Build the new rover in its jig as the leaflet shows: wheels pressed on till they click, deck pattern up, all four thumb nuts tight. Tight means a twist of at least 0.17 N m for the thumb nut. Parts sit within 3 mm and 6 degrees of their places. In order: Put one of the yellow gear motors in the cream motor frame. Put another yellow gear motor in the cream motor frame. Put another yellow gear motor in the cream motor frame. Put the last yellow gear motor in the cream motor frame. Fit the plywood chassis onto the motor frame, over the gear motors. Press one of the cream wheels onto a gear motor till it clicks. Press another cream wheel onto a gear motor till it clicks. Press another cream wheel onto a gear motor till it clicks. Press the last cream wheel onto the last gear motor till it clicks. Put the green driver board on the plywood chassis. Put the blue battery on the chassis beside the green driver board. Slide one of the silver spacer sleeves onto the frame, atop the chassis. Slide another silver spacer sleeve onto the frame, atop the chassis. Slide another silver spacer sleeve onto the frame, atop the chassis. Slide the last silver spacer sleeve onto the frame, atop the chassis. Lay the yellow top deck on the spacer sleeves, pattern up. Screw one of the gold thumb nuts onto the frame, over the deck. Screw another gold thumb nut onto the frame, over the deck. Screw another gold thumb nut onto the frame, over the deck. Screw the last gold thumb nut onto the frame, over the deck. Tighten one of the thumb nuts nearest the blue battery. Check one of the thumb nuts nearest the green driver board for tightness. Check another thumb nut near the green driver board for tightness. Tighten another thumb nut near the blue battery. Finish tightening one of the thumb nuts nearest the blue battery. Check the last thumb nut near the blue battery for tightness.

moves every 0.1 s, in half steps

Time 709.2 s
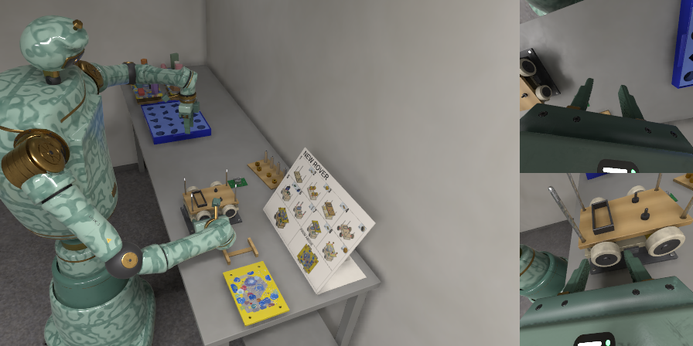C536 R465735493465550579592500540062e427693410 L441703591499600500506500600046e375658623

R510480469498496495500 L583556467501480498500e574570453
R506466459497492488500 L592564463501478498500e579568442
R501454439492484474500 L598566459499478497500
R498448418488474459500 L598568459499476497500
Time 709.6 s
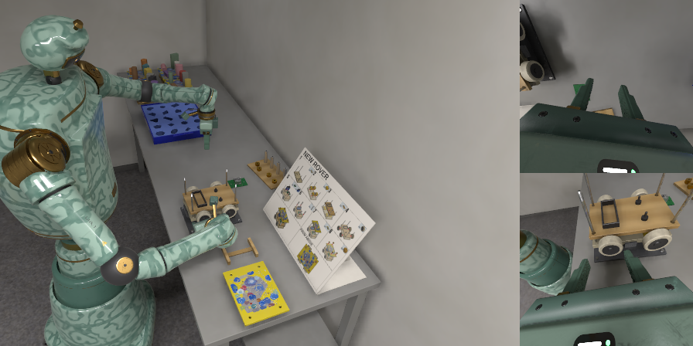C536 R467727483467558574587490548062e427689402 L460717583499600499490500600046e392671611

R493448396484462444500 L598570459501476498500
R488450380480454438500 L600568460501476498500
R490452372477446439500e480446418 L595566460501478498500
R490454372476442443500e478446428 L589562464502480496500
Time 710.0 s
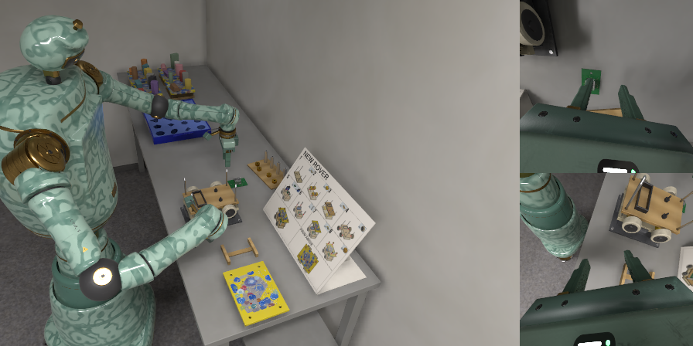C536 R464717458476581553555466576062e424678384 L481732575498600499474500596046e409678593

R488452372472436446500e476440432 L575552470502482496500
R488452372470434451500e474436437 L556538477502486496500
R489452370466432458500e473436444 L534522487500492496500
R491450371464432464500e469436448 L519510493500496496500
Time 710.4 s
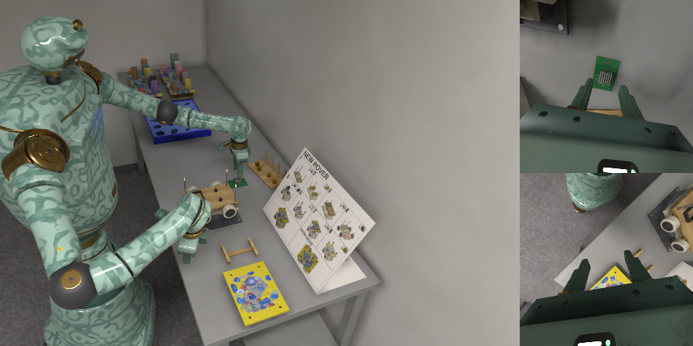C536 R462708434487595528508473596062e418665370 L491739571498600500466500594046e420677579

R490452381463434470500e466442454 L507504499
R491458399469442477500
R495470425476458485500
R497482453484474493500
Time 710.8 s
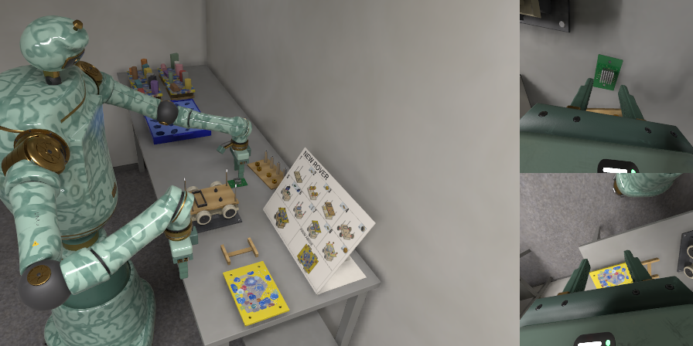C536 R461699412499600502463497593062e411654361 L492740570500600500465500594046e420677579

R497492477491488496500
R499496493
hold
hold
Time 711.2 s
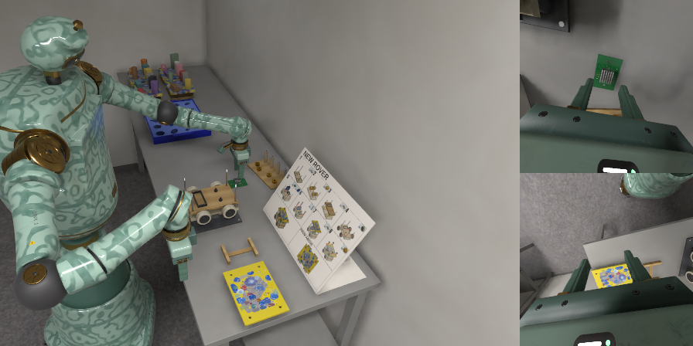C536 R461699410500600500460500592062e409653360 L492740570500600500465500594046e420677579

L500506500
L497512501
L496524500
L495532498
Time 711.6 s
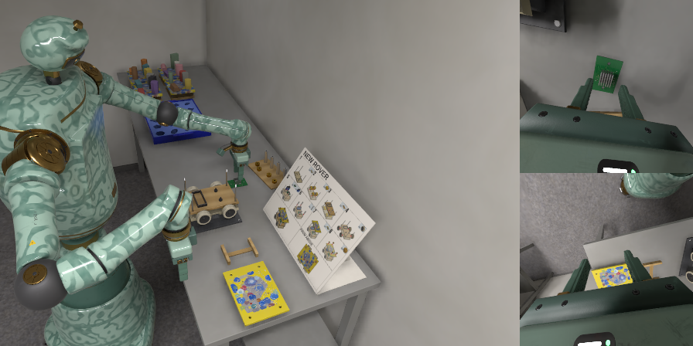C536 R461699410500600500460500592062e410653360 L491742571500600500465500594046e420678578

L496538498
L498536499
L498526499
L498514499
